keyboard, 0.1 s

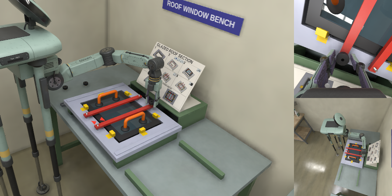R 97 820 1264, 0 100 0, -89 0 45, 44. Base. Camera 953, 5 53 85, 100 -8 0

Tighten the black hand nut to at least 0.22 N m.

> q12
